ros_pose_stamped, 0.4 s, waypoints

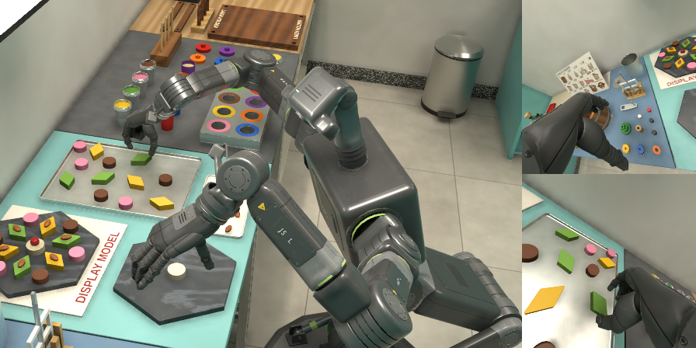R 518 -429 51, -1 0 -100, 79 -61 0, 32, tips 15 14 125, 15 79 126, 6 43 74, -10 40 66, -21 39 60. L 546 287 300, 0 0 -100, -100 0 0, 96, tips 15 12 123, 21 -106 124, 4 -106 125, -13 -107 122, -28 -104 102. Base. Camera 687 1130 1139, -25 -76 -60, -96 26 7
right_pose: {position: {x: 0.5180, y: -0.4288, z: 0.0513}, orientation: {x: -0.897, y: -0.442, z: 0.003, w: 0.001}}
right_gripper: {position: 0.0319}
right_thumb: {thumb_x: 0.0152, thumb_y: 0.0143, thumb_z: 0.1245}
right_index: {index_x: 0.0149, index_y: 0.0791, index_z: 0.1259}
right_middle: {middle_x: 0.0062, middle_y: 0.0434, middle_z: 0.0738}
right_ring: {ring_x: -0.0096, ring_y: 0.0401, ring_z: 0.0662}
right_little: {little_x: -0.0212, little_y: 0.0394, little_z: 0.0596}
left_pose: {position: {x: 0.5460, y: 0.2870, z: 0.3001}, orientation: {x: 0.707, y: -0.707, z: -0.001, w: 0.001}}
left_gripper: {position: 0.0960}
left_thumb: {thumb_x: 0.0151, thumb_y: 0.0120, thumb_z: 0.1231}
left_index: {index_x: 0.0211, index_y: -0.1057, index_z: 0.1242}
left_middle: {middle_x: 0.0040, middle_y: -0.1062, middle_z: 0.1253}
left_ring: {ring_x: -0.0125, ring_y: -0.1069, ring_z: 0.1215}
left_little: {little_x: -0.0281, little_y: -0.1044, little_z: 0.1022}
base: {forward: 0.0000, left: 0.0000, turn_left: 0.000}

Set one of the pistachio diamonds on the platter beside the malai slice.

right_pose: {position: {x: 0.5179, y: -0.4279, z: 0.0244}, orientation: {x: -0.897, y: -0.442, z: 0.003, w: 0.001}}
right_gripper: {position: 0.0224}
right_thumb: {thumb_x: 0.0152, thumb_y: 0.0207, thumb_z: 0.1246}
right_index: {index_x: 0.0149, index_y: 0.0701, index_z: 0.1259}
right_middle: {middle_x: 0.0062, middle_y: 0.0436, middle_z: 0.0736}
right_ring: {ring_x: -0.0096, ring_y: 0.0401, ring_z: 0.0656}
right_little: {little_x: -0.0210, little_y: 0.0396, little_z: 0.0595}
left_pose: {position: {x: 0.5461, y: 0.2869, z: 0.3001}, orientation: {x: 0.707, y: -0.707, z: 0.000, w: 0.001}}
